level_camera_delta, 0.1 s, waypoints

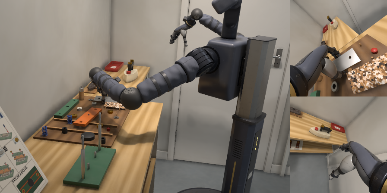R 239 342 2043, 0 100 0, -77 0 63, 96, tips 15 -12 123, 21 106 124, 4 106 125, -13 107 122, -28 104 102. L -183 588 1596, 0 98 20, -14 20 -97, 53, tips 15 -10 124, 24 -78 126, 6 -78 125, -10 -40 66, -22 -39 59. Base. Camera 621, 2 33 94, 100 -6 0

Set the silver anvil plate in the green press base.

R500500500500501500500 L500502500500500500483t502471496i499511498m500512497r500500497l501500498 B500500500
